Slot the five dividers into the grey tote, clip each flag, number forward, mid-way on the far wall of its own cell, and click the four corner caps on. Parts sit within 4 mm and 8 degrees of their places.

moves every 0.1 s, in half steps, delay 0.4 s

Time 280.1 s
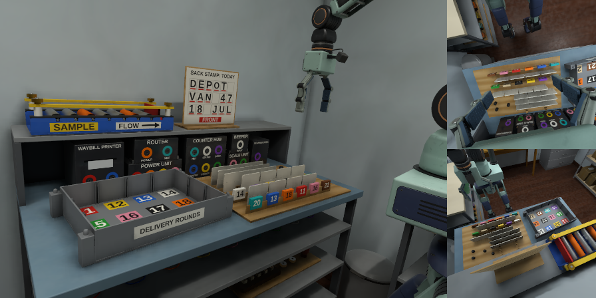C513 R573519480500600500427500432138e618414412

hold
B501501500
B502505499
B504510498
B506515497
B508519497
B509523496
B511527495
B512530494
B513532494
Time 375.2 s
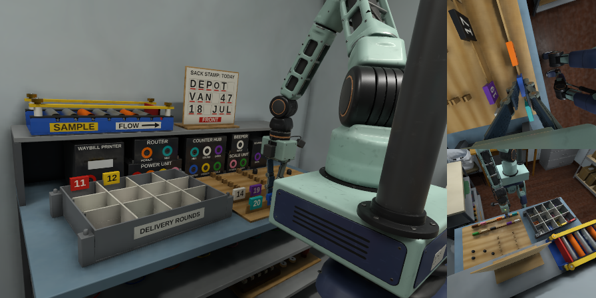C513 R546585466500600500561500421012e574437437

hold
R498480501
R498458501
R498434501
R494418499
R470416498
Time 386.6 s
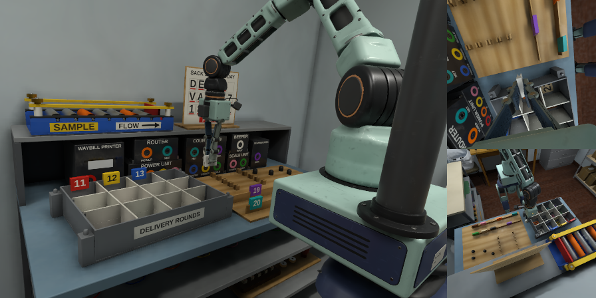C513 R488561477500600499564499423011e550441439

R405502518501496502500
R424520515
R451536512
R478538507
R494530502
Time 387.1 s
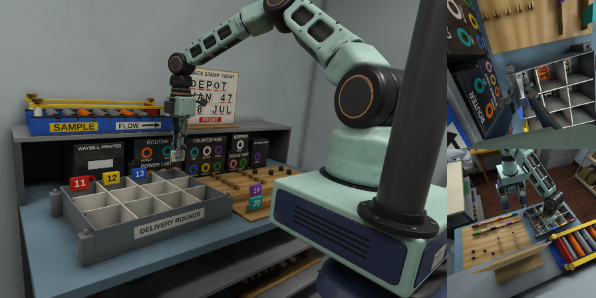C513 R461561482500600498567499425011e531456444

R500516500e503510508
R500506500
hold
hold
hold
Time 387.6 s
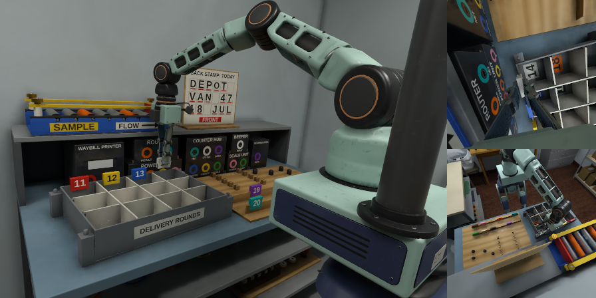C513 R454569484500600499567499426011e525464445

R501506502500498500500
R501510502
R501512502
R500514500
R500516500
R500516500
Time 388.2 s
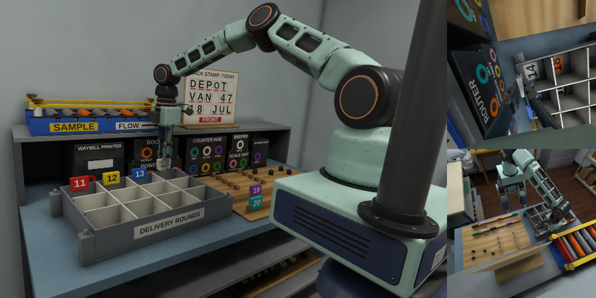C513 R454571484500600499567499426011e525465446

R500520500
R500526500
R500530500
R500534500
R500534500
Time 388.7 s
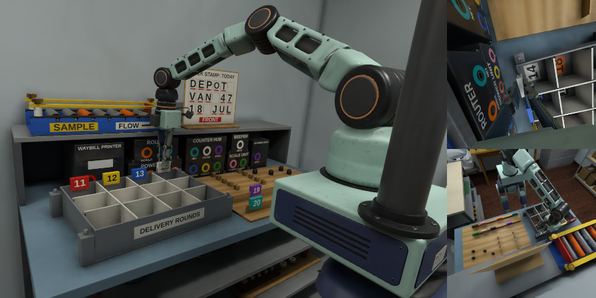C513 R454573484499600499567500426011e525467446

R500532500
R500534500500500500500
hold
hold
R500520500
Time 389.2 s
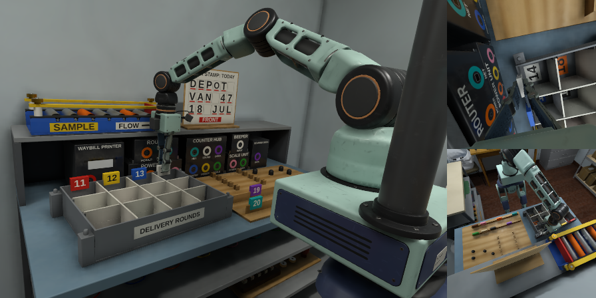C513 R454575484499600500567500426011e524468447

R500506500499500498516
R500504500
hold
hold
hold
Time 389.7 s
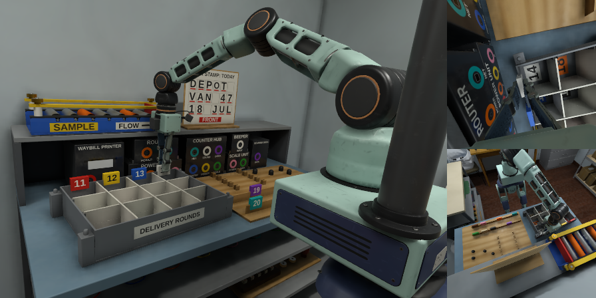C513 R454575484500600500567500426011e524468446

hold
R500478500
R506458501
R529448508
R555454515
R580472525
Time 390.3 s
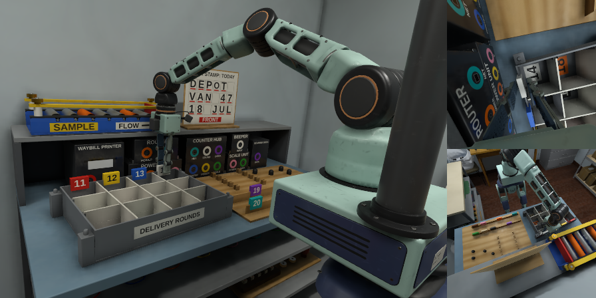C513 R454576484500600499567500426027e524467446

R598492530500502500500
R607500534
R607500534499502498500e573478510
R606502532499504498500
R606502532497504499503
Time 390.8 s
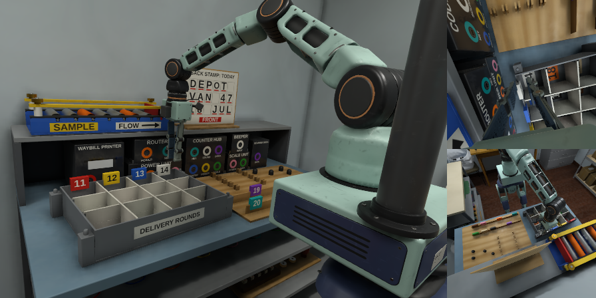C513 R468565488500600500567500426027e538455446

R606500532500502500503
R606500532
R606500532499502498500
R606500532
R604500533
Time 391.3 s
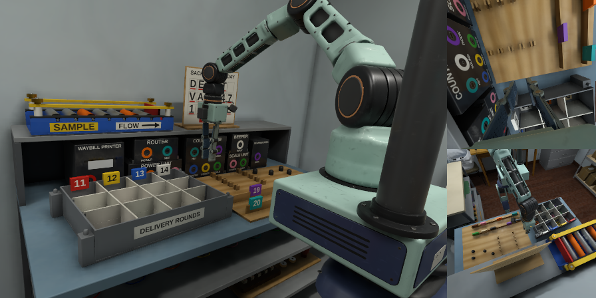C513 R497565497499600500565500424030e557449447

R604500533500502500500
R606500532
R603500532502502499500
R603502532501502497500e554510499
R604502533499502498500
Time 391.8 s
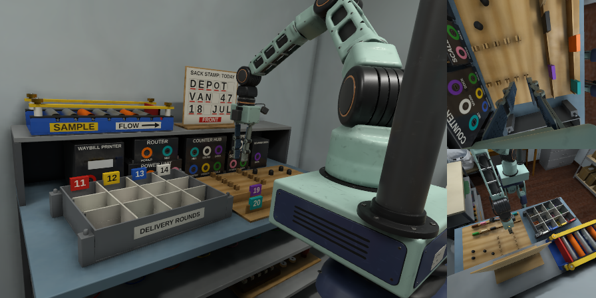C513 R526565506499600500564500423030e573448446

R606500532500502500500
R603500532500502500500
R606500532
R604502533502502499500
R604506533502504499500
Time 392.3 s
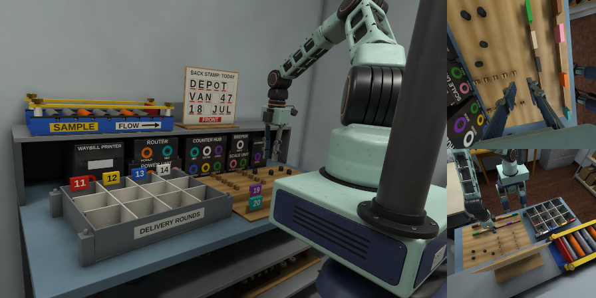C513 R556565515500600500563500422030e588450446

R598514530500504500503
R577536524
R553552516
R524550508
R509538504
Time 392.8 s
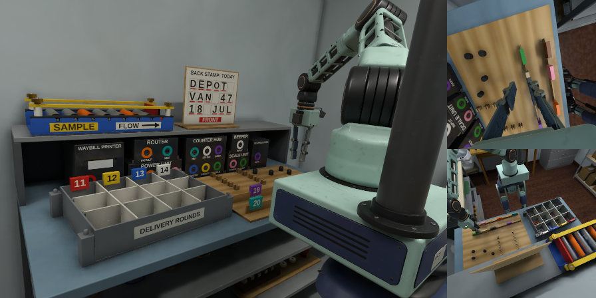C513 R584566524499600500561500421030e600458446

R500520500
hold
hold
hold
hold
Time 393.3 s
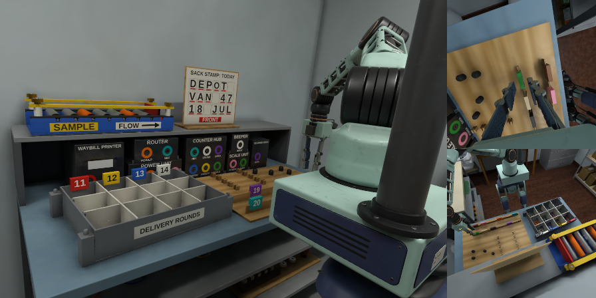C513 R594577527499600499561500420033e603466450

R498512501
R497524502500498500496
R497530502
R499528503502500499494
R501524502
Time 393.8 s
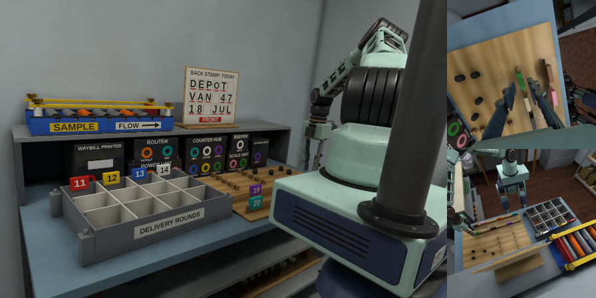C513 R594578527499600500561500420033e602466450

R502520499
R502512499
hold
hold
R500500500500500500473
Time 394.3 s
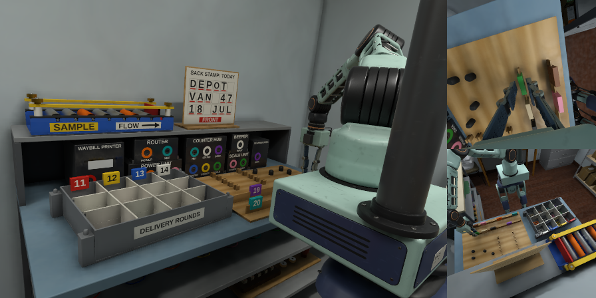C513 R594585527500600500561500421027e602470452

hold
hold
hold
hold
hold
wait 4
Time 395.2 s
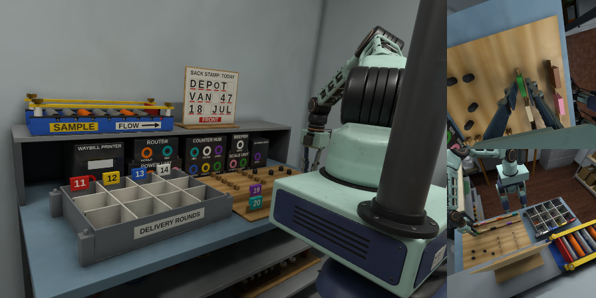C513 R594586527500600500561500421015e602470452

hold
hold
R500480500
R498456501
R497432499
R497420495e503460479
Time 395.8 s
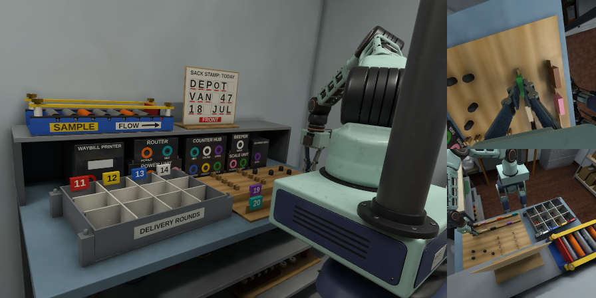C513 R594586527500600500561500421011e602470452

R478416483
R453424471
R428452458497498499500
R415482448
R410498444
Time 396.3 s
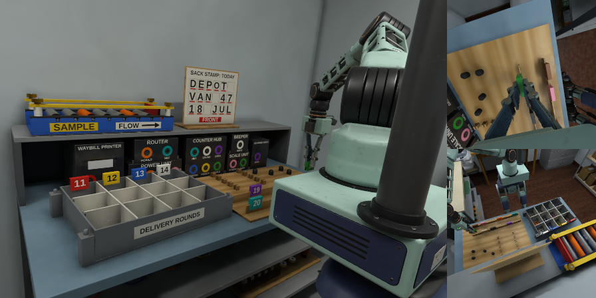C513 R592568526500600501561501421011e602459446

R410500444
R408500445
R408500445498498501500
R408500445
R408500445
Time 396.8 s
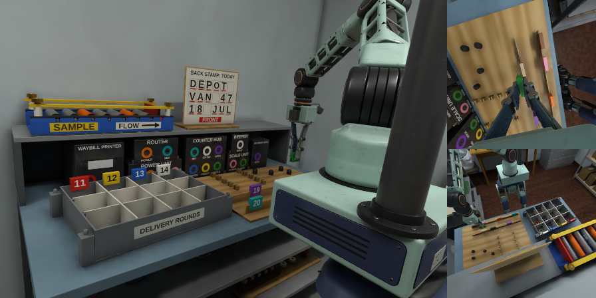C513 R569561512501600500562500421011e593445440

R409500447500498500500e465480489
R410500444
R409500442
R408500445499498503500
R408500445
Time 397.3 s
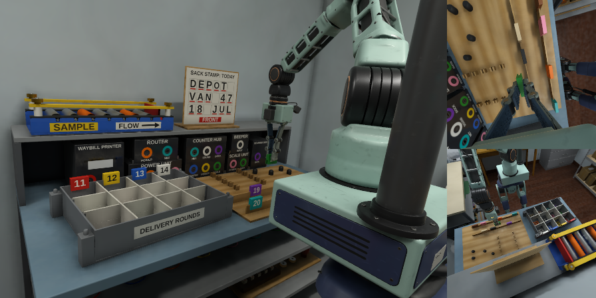C513 R544561497501600500563500422011e581438437

R410500444
R408498445500498500500
R408500445
R408500445
R409500447
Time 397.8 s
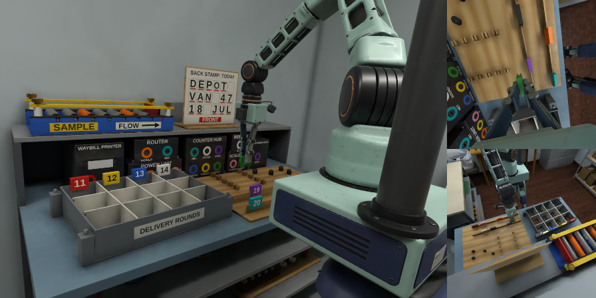C513 R518561481500600500564500423011e568435435

R408500445498498501500
R408500445
R411500445
R410500444e448514497
R407500443501498502500
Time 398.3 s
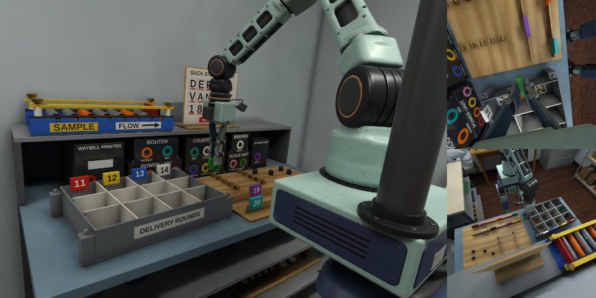C513 R492561466500600500565500424011e552435433

R407500443
R408500445
R409500447498498501500
R410500444
R409498442
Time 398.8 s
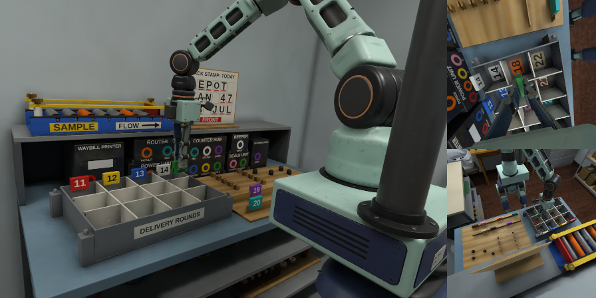C513 R464561449501600500566500425011e536439431

R410498444501498502500
R409500447
R409500447
R411502445
R429518455501498502500
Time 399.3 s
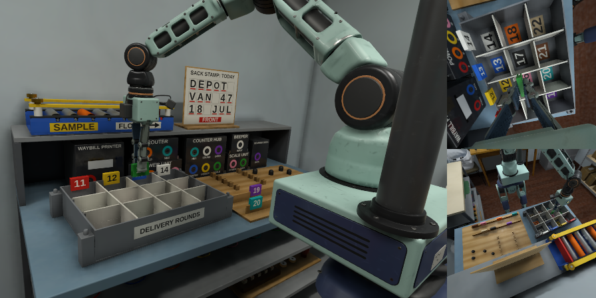C513 R442561435501600499567499425011e518447427

R450534470
R474538486
R491532496
R500518500
hold
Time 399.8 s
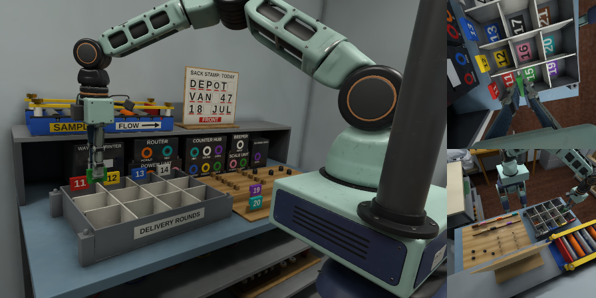C513 R421565422501600500567499426011e501460419

hold
hold
hold
R500504500
R498508501498500501500
